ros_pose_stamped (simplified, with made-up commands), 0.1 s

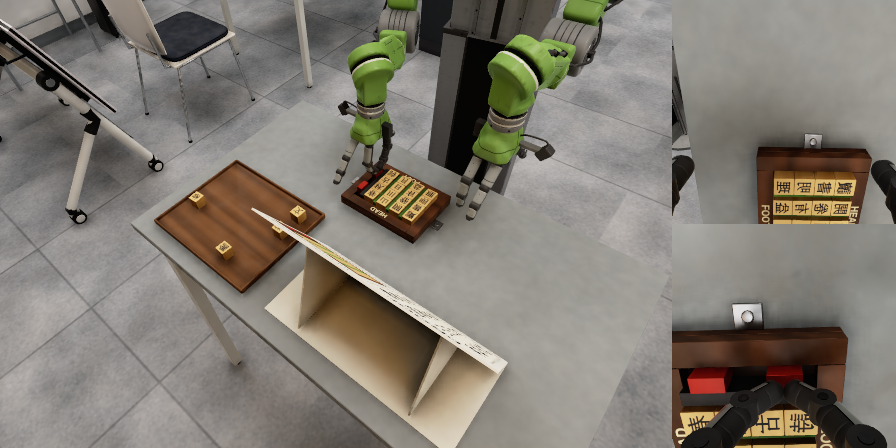R 397 -110 53, 0 1 -100, -99 16 0, 126, tips 18 -103 129, 18 104 128, -18 7 148, -18 -8 148. L 427 164 140, 0 0 -100, 99 -16 0, 126, tips 18 99 131, 18 -103 128, -18 -68 147, -18 67 146. Base. Camera 1084 267 782, -52 -37 -77, -52 85 -6
right_pose: {position: {x: 0.3972, y: -0.1096, z: 0.0531}, orientation: {x: -0.647, y: 0.763, z: 0.002, w: 0.003}}
right_gripper: {position: 0.1261}
right_thumb: {thumb_x: 0.0184, thumb_y: -0.1027, thumb_z: 0.1287}
right_index: {index_x: 0.0184, index_y: 0.1040, index_z: 0.1277}
right_middle: {middle_x: -0.0184, middle_y: 0.0069, middle_z: 0.1478}
right_ring: {ring_x: -0.0184, ring_y: -0.0085, ring_z: 0.1478}
left_pose: {position: {x: 0.4274, y: 0.1640, z: 0.1401}, orientation: {x: 0.762, y: 0.648, z: 0.000, w: 0.002}}
left_gripper: {position: 0.1261}
left_thumb: {thumb_x: 0.0184, thumb_y: 0.0988, thumb_z: 0.1308}
left_index: {index_x: 0.0184, index_y: -0.1035, index_z: 0.1282}
left_middle: {middle_x: -0.0184, middle_y: -0.0676, middle_z: 0.1466}
left_ring: {ring_x: -0.0184, ring_y: 0.0672, ring_z: 0.1463}
base: {forward: 0.0000, left: 0.0000, turn_left: 0.000}

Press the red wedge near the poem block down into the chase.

right_pose: {position: {x: 0.4056, y: -0.1112, z: 0.0573}, orientation: {x: -0.646, y: 0.763, z: 0.000, w: 0.001}}
right_thumb: {thumb_x: 0.0184, thumb_y: -0.1036, thumb_z: 0.1284}
right_index: {index_x: 0.0184, index_y: 0.1038, index_z: 0.1279}
right_middle: {middle_x: -0.0184, middle_y: 0.0099, middle_z: 0.1458}
right_ring: {ring_x: -0.0184, ring_y: -0.0086, ring_z: 0.1462}
left_pose: {position: {x: 0.4279, y: 0.1640, z: 0.1400}, orientation: {x: 0.762, y: 0.648, z: 0.000, w: 0.002}}
left_thumb: {thumb_x: 0.0184, thumb_y: 0.0989, thumb_z: 0.1312}
left_index: {index_x: 0.0184, index_y: -0.1032, index_z: 0.1283}
left_middle: {middle_x: -0.0184, middle_y: -0.0675, middle_z: 0.1466}
left_ring: {ring_x: -0.0184, ring_y: 0.0673, ring_z: 0.1462}
base: {forward: 0.0002, left: 0.0000, turn_left: 0.000}
